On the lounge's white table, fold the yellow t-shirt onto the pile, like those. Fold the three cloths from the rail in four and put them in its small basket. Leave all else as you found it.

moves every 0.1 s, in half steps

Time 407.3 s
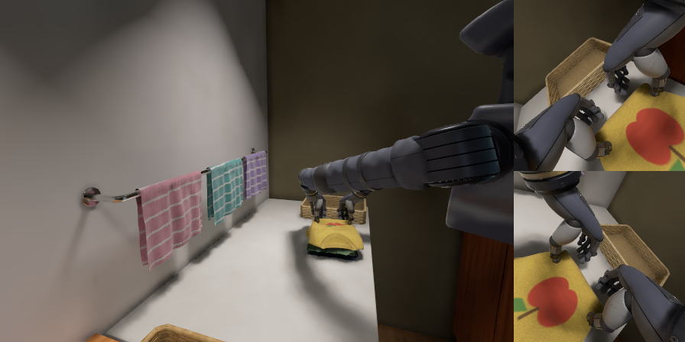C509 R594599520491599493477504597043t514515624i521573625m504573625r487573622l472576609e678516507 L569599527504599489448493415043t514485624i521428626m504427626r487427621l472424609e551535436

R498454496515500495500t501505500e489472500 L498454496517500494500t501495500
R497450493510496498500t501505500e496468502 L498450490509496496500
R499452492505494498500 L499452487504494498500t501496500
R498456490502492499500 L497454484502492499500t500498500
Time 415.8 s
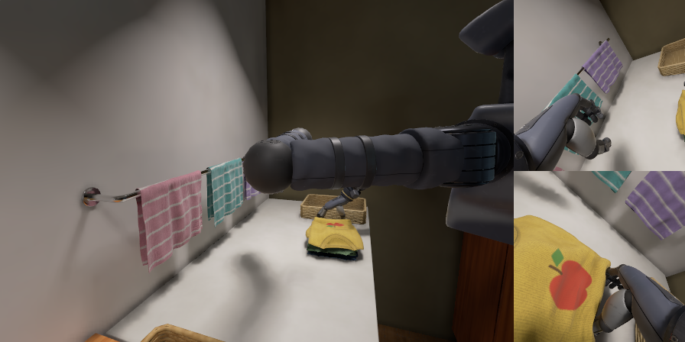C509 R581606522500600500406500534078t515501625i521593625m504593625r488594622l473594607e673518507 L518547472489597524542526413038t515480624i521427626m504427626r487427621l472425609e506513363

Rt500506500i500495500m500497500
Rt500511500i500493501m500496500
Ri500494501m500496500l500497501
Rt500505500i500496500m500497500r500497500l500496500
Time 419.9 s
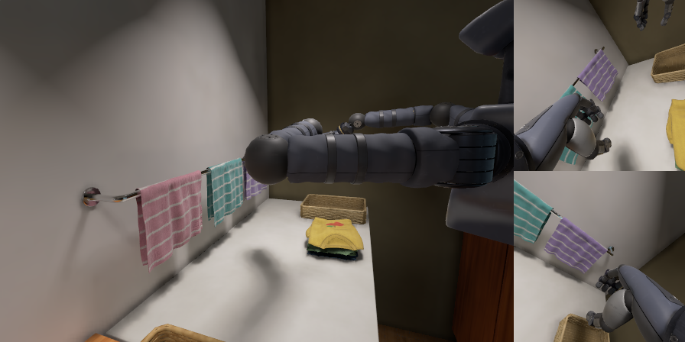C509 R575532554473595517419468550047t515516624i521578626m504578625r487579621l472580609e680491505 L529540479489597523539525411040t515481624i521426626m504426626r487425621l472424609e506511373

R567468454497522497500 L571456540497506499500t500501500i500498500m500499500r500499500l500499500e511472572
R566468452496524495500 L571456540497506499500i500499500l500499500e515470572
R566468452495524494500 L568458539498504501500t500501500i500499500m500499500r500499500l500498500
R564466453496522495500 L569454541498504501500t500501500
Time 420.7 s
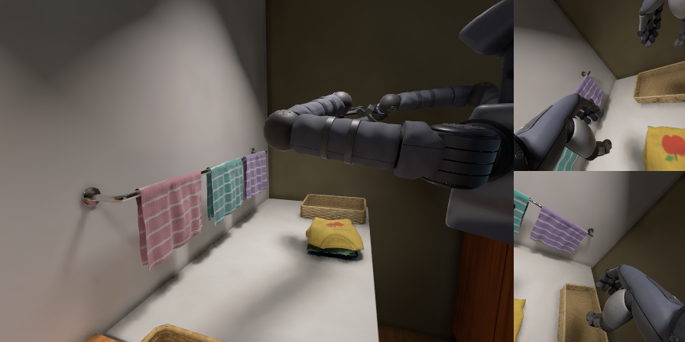C509 R604518535485597520440475576047t515516624i521578626m504578625r487579621l472580609e706475496 L558521497491598520531522408045t515483624i521423626m504423626r487423621l472421609e516499404

R563468454495522494500e541480475 L568456537499504498500t500501500r500499500l500499500
R560470458496522495500e537482475 L563460537498504501500
R553474463496518495500e531486477 L557464533498504501500
R540480473496514495500 L544472524500504500500
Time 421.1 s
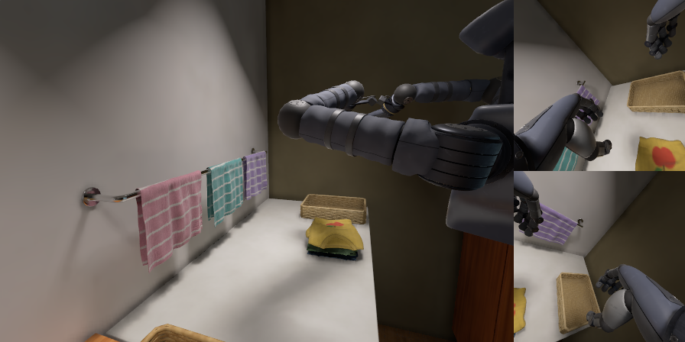C509 R617512527490598520451478584047t515516624i521578626m504578625r487579621l472580609e714471491 L571513505492598519529521406046t515484624i521423626m504423626r487422621l472420609e525493416

R526486479497510497500 L527482516
R512492488 L510492508500502500500
hold
R498500501 L500500500
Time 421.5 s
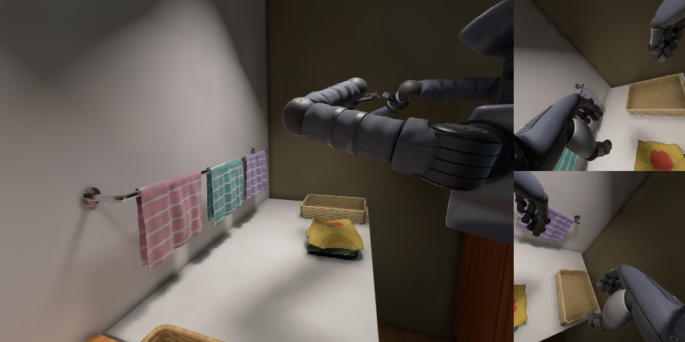C509 R619511525492598519453479586047t515516624i521578626m504578625r487579621l472580609e716471490 L574511506492598519528521406046t515484624i521423626m504423626r487422621l472420609e529491419

hold
hold
B507500496
B520500488
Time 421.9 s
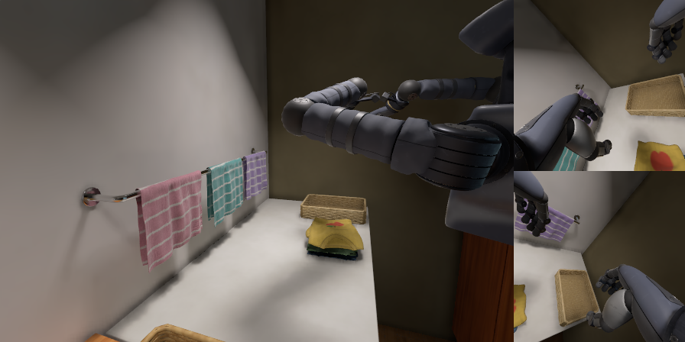C509 R620510526492598519454479586047t515516624i521578626m504578625r487579621l472580609e716471490 L574511507492598520527521406046t514484624i521423626m504423626r487422621l472420609e528491420

R497502503 B534499480
L497506512 B546499473
B555498469
R501504506 B560498466
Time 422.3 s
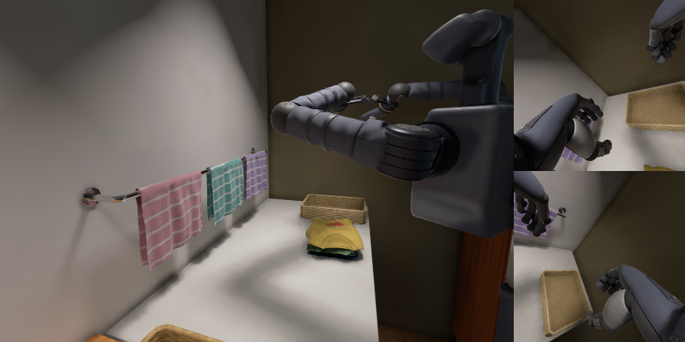C509 R622511546494598520461479590047t515516624i521578626m504578625r487579621l472580609e715470501 L575511532494598520519521404046t514484624i521423626m504423626r487422621l472420609e523491445

R503500501 B561498465
B559498466
L502498499 B554498468
B546499474
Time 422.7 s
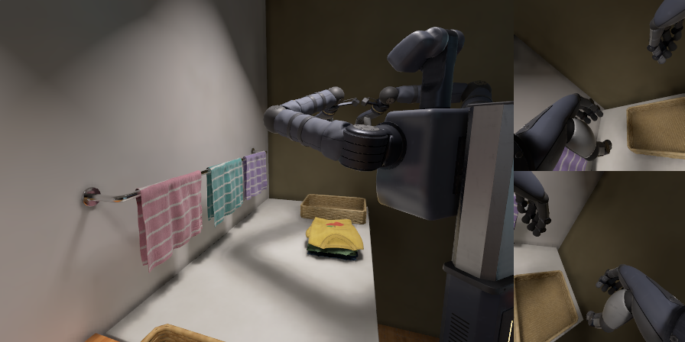C509 R627511572496598520471480593047t515516624i521578626m504578625r487579621l472580609e715471518 L579512563496598520508520402046t514484624i521423626m504423626r487422621l472420609e517491486

B535499481
B521500488
R500494489 L500494489 B508500496
L499494487 B500500506
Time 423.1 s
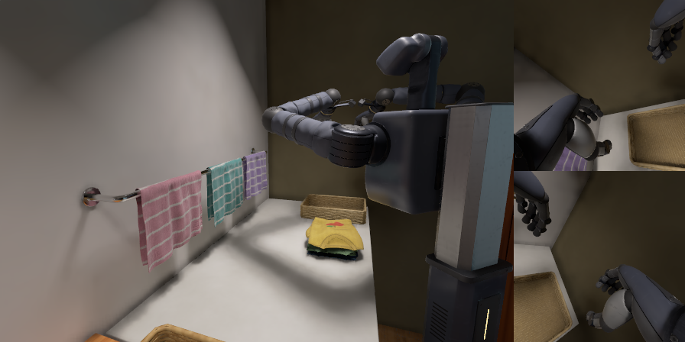C509 R628511577496598520473480594047t515516624i521578626m504578625r487579621l472580609e715471521 L580512569496598520507520402046t514484624i521423626m504423626r487422621l472420609e517491493

B499500515
B500500525
L495504504 B500500535
R494504507 B500500544
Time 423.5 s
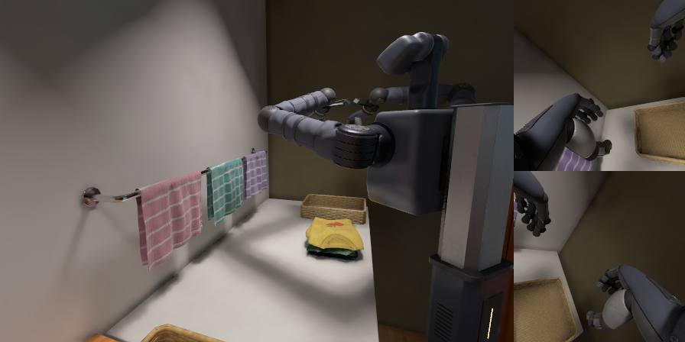C509 R616511577494598520465480591047t515516624i521578626m504578625r487579621l472580609e709471527 L568512564494598520515521403046t514484624i521423626m504423626r487422621l472420609e513491486

B500500552
B500500559
R498498495 L498498495 B500500565
B500500571
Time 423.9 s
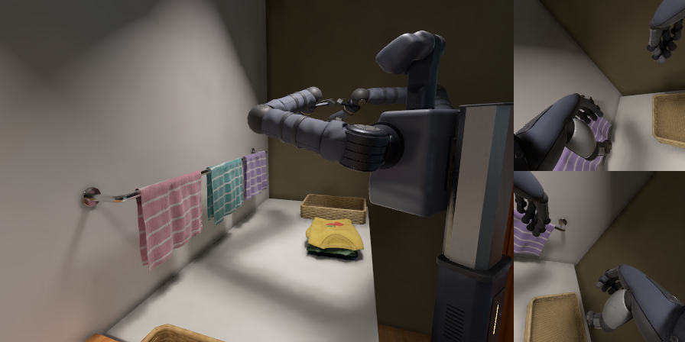C509 R589511572491598519449479584047t515516624i521578626m504578625r487579621l472580609e691470540 L545511551491598519532521407046t514484624i521423626m504423626r487422621l472420609e505491466

L498500501 B500500575
L498500501500498500500 B500500579
R499498498 B500500581
L501498497 B500500583
